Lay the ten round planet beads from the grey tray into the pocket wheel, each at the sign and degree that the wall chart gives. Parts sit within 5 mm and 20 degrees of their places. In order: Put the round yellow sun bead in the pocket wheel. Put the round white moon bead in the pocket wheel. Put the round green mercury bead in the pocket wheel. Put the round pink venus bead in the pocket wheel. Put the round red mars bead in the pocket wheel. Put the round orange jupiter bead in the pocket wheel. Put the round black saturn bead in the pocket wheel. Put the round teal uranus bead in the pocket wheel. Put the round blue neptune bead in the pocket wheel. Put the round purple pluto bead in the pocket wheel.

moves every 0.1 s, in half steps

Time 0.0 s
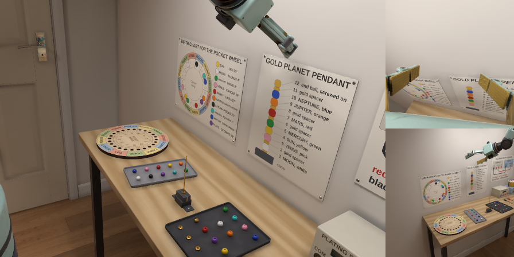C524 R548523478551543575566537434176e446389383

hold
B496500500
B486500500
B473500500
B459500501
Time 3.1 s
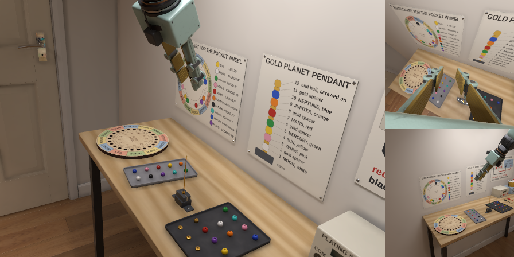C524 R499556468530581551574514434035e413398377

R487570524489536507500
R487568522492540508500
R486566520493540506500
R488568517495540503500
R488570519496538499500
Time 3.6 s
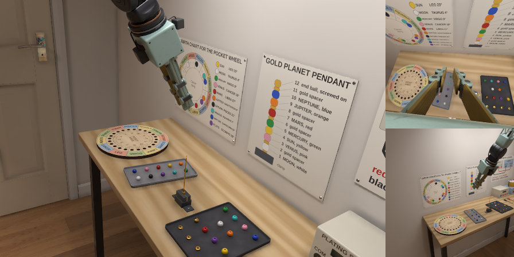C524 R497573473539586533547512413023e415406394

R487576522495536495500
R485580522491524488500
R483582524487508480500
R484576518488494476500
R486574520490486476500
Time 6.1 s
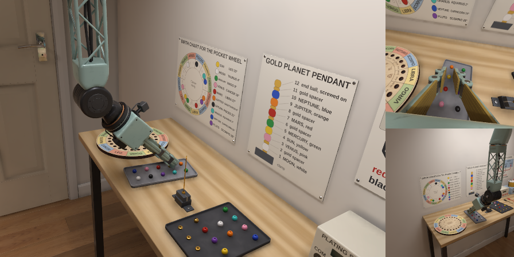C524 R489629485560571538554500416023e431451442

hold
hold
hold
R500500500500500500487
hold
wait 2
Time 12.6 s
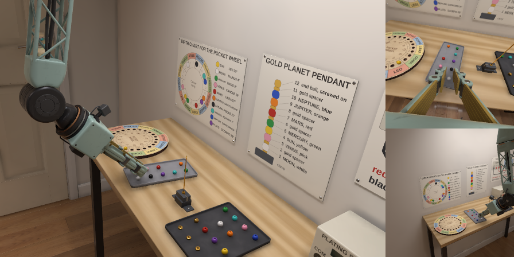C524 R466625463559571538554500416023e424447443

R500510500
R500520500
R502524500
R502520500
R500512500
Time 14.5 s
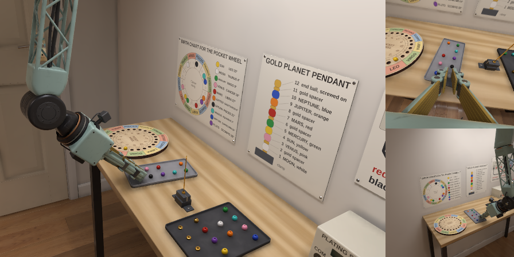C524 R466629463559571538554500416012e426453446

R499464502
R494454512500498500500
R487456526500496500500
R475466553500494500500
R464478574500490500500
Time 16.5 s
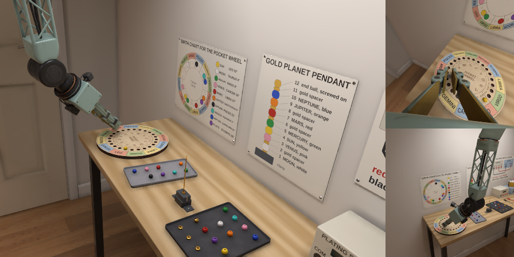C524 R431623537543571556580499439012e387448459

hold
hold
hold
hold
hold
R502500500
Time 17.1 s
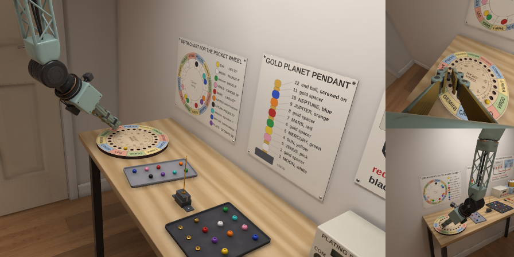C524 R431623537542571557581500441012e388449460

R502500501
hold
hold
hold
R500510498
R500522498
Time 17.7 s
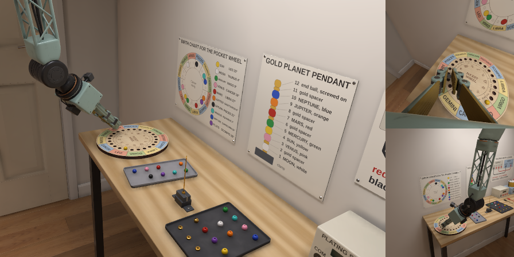C524 R431623537542571557581500441012e388449460

R500526500
R500524500
R500514500
R500506500500500500511
hold
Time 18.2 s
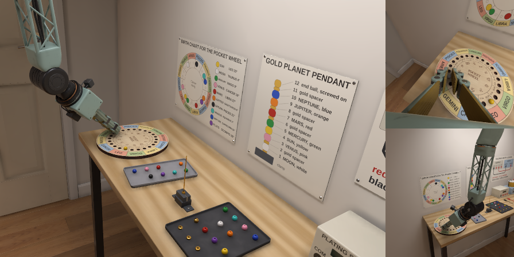C524 R431628537542570557581500441014e389453463

hold
hold
hold
hold
R500486500
R502470500
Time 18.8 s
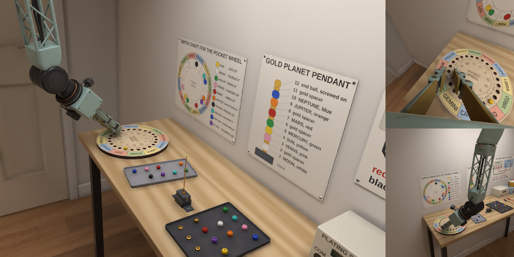C524 R431626537542571557581500441024e389453462

R510458491500502500500
R525460482500504500500
R545470465500508500500
R564480450500510500500
R576492437500512500500
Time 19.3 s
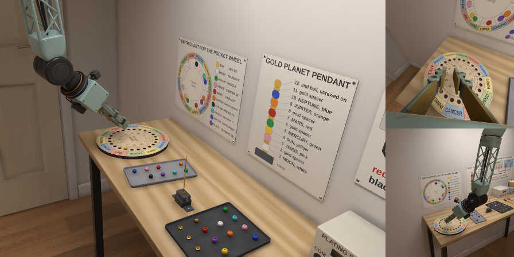C524 R441619529545571555577500436024e393445455

R581498434500514500500
R583500433500516500500
R583500433500516498500
R583500433500516498500
R583500433498516499500
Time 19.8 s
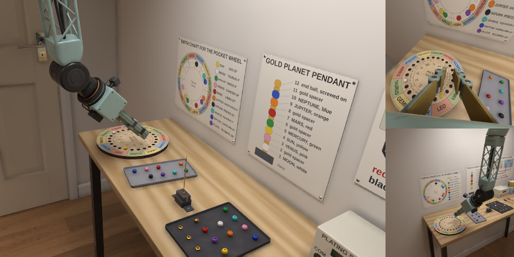C524 R462619512551570549569501427024e407443448

R583500432498516499500
R581500434500514498500
R581500434500514498500
R583502433500516498500
R583506432498516499500
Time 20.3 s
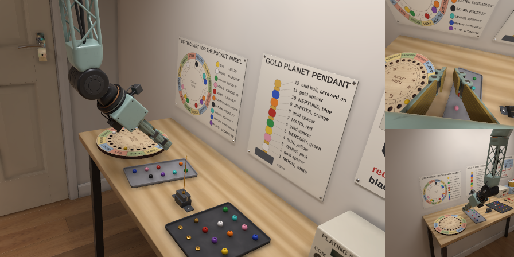C524 R484619494557570543559501420024e422443440

R583514432498516499500
R580520436500516498500
R571524442500514498500
R554522457500510498500
R534518471500508498500
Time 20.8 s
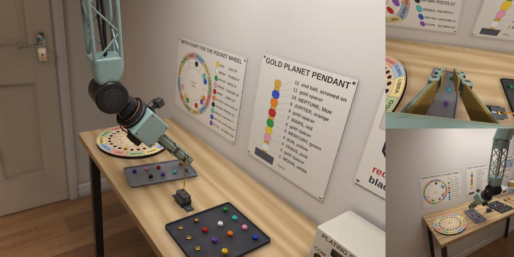C524 R501624480561570537551501414024e437447434

R516510488
hold
hold
R498500500
R500502500
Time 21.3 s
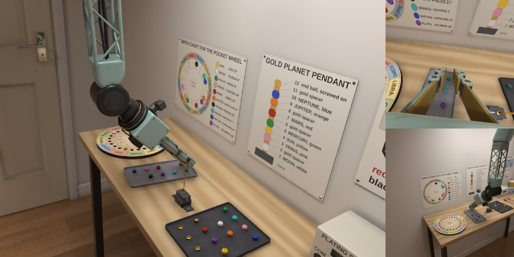C524 R502625479562570535550500413024e438449434

R500510500
R500518500
R500522500
R500520500
R500514500
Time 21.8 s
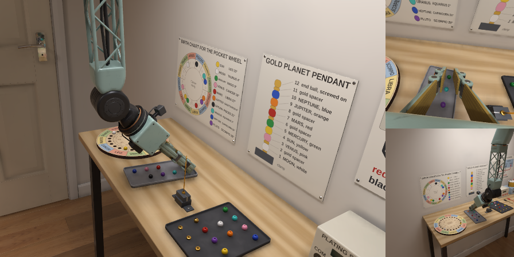C524 R502629479562570535549500413024e439452436

hold
hold
R500500500499500502486
hold
R500500500500500500500
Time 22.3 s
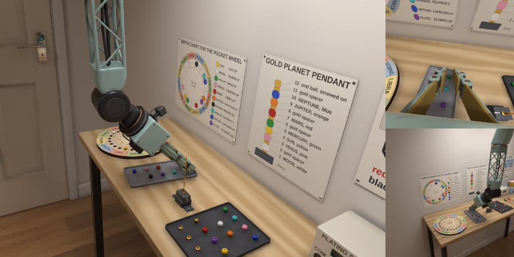C524 R502629479561571535549500413018e440452436

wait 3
R500500500500500500496
hold
hold
R500482500
R498464500
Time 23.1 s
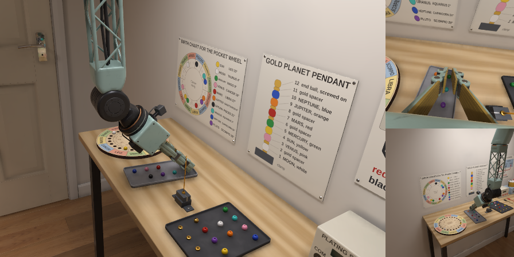C524 R502627479562570535549500413013e439452436

R489454505
R476458514
R453466529500498500500
R433476540500496500500
R419490548500494500500
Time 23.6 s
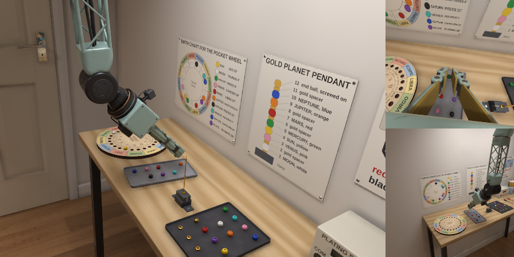C524 R491618485561571536551500414013e429443435

R413498549498494500500
R411502549500494500500
R413502551500494500500
R413504551500494500500
R411508551500494502500
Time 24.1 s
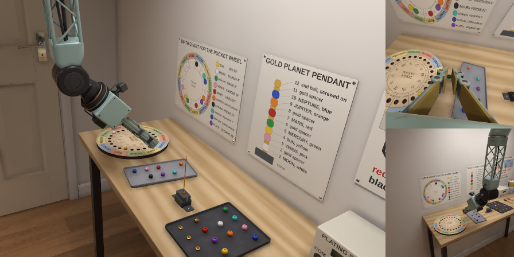C524 R469619498559570539555499417013e412443446

R417514548500494502500
R424518544500494502500
R442516534
R462512521500496500500
R484508510
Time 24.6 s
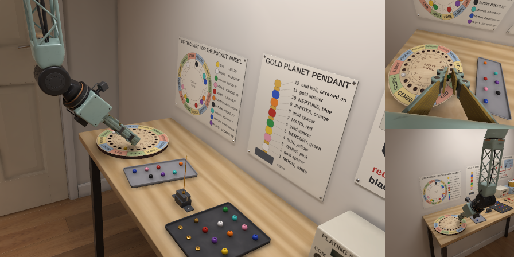C524 R454623507558570541558499418013e398446454

hold
hold
hold
R500510498
R500522498
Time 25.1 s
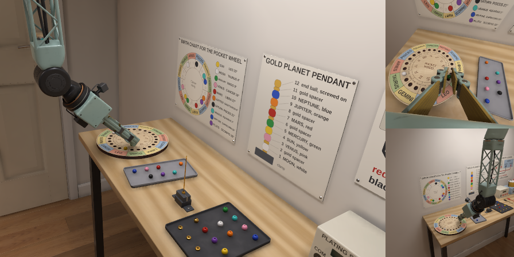C524 R454624507558571541558500419013e399447455

R500526500
R499522502
R498514500
R500508500500500502510
hold
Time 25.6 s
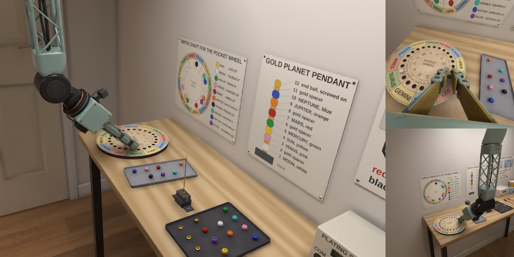C524 R453628507557571541558500419013e400451458

hold
hold
hold
hold
R500484500
R501468498
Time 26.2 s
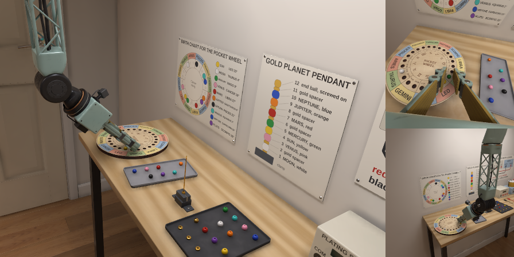C524 R454627507557571541558500419023e400450457

R506458488
R513464476500502500500
R526472455
R538482434500504500500
R547496419500504500500
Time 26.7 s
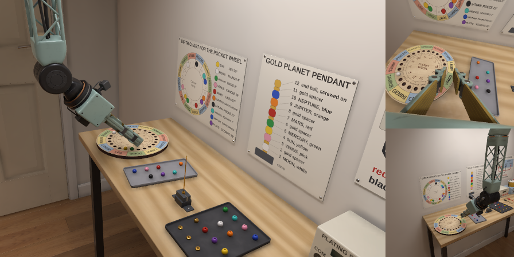C524 R458619498558571541557500418023e403442449

R548510417500504500500
R549522419500504498500
R544526424500504498500
R532524443500504498500
R520518464
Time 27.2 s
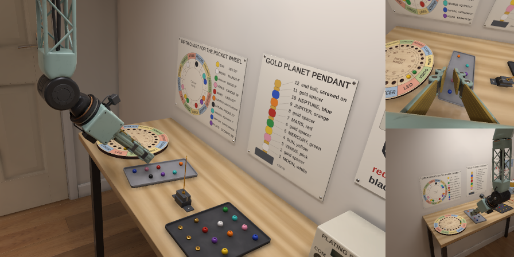C524 R469623479559570540555501417023e419445444

R509512484
hold
hold
R500498500498502500500
R500500500
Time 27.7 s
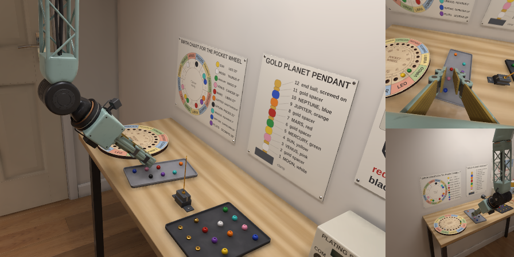C524 R471625477560571539554500416023e420447444

hold
hold
hold
R500508500
R500518500
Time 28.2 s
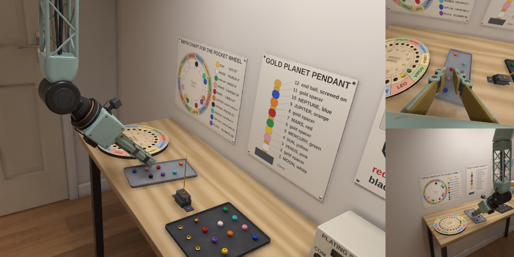C524 R470625477560571538554500416023e420447445

R500524500
R500520500
R500514500
hold
hold
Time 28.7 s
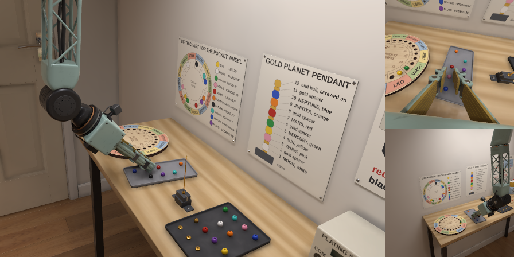C524 R471629477560571538554500416023e422451447

R500500500500500500487
R500500500
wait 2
R500500500500500500496
hold
R500500500500500500496
hold
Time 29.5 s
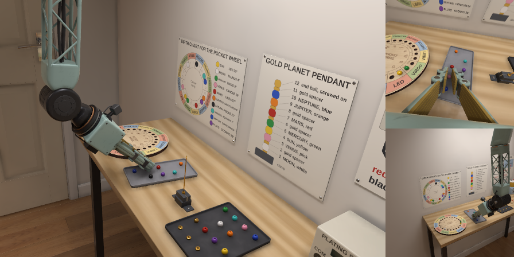C524 R471629477560571538554500416012e422451447

hold
R500482500
R498464500
R490454509500498500500
R480458521500496500500
R462468542500492500500
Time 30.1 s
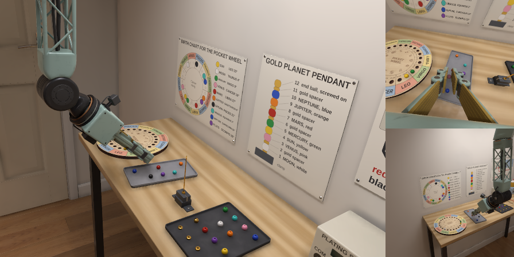C524 R469621479559571539555500417012e417444443

R444476558500488500500
R432490571500484500500
R427498574500482500500
R427504576502482501500
R428508578502482501500
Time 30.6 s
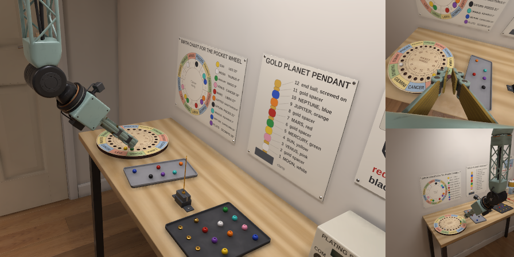C524 R454619494555570545564499423012e403441449

R431514574502482501500
R436518568500482502500
R452516550500486502500
R470512532502490501500
R487506515
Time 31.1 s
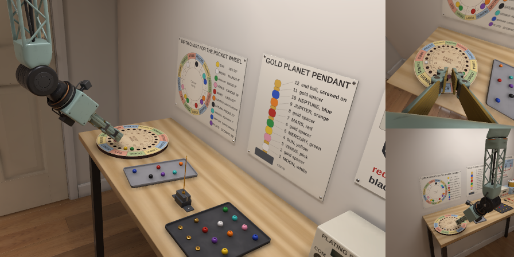C524 R438622510549571551573499431012e393445455

hold
hold
hold
R500512498
R500522498
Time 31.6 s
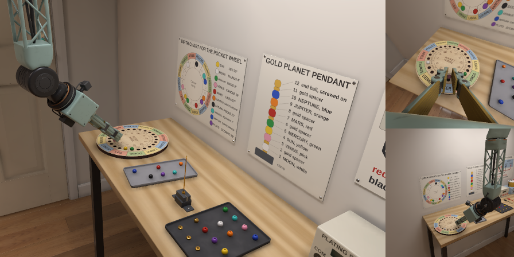C524 R437623511548570553574500433012e394446456

R500528500500500500500
R500522500
R498514500
R498506500500500500510
R500502500
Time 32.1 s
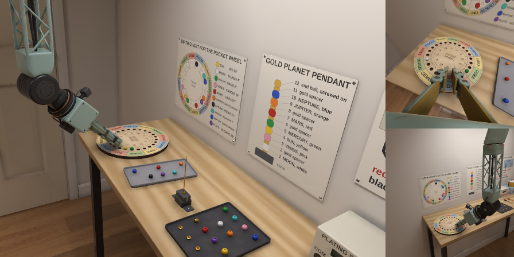C524 R437628511548570553574500433012e395451459

hold
hold
hold
hold
R500484500
R502468500
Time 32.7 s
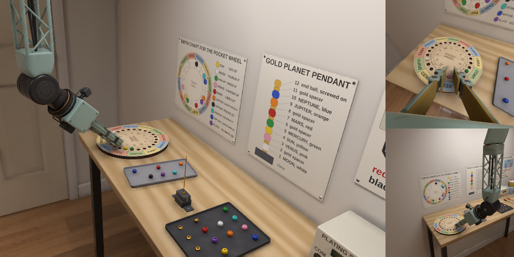C524 R437627511548570553574500433023e395450458

R510458491500502500500
R527462482500506500500
R551472463500510500500
R572482448500512500500
R588492438500514500500
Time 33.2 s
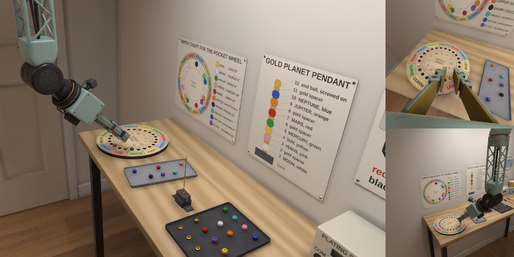C524 R444619506550570550571500429023e400442450

R591498434498516500500
R593506433498518500500
R593512433500518498500
R590520436500518498500
R581524440500518498500
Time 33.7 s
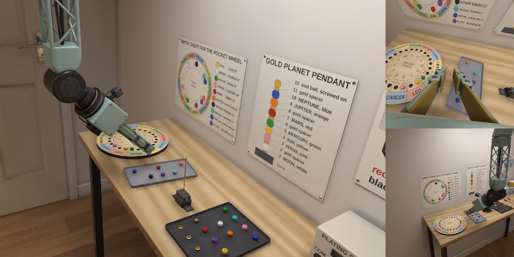C524 R470621488556571543560501420023e418443443

R561524455500514498500
R538520471498508499500
R517510486498506499500
hold
R500500500
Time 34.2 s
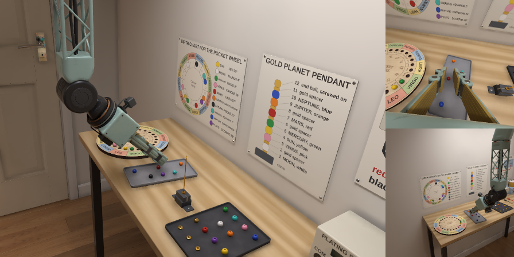C524 R479624481559571538554500416023e425446441

hold
R500502502
R499510502
R500518500
R500522500
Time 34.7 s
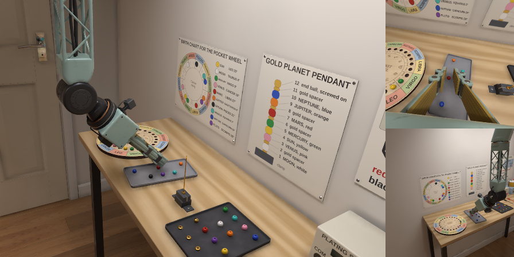C524 R480627481560571538554500416023e425448443

R500520500
R500514502
hold
R500500500
R498500500500498500487
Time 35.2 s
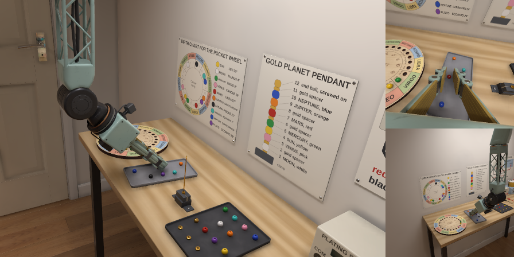C524 R480629481560571538554500416023e427451445

hold
hold
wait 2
R502500500500500500496
hold
hold
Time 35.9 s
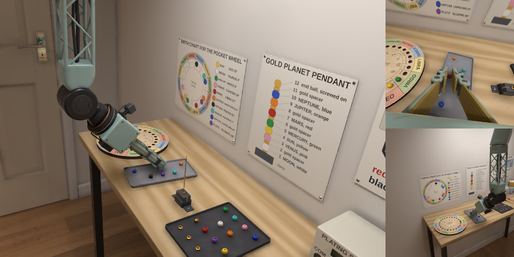C524 R480629481559571538554500416012e427451444

hold
R500482500
R499464502
R494454512
R490458527500498500500
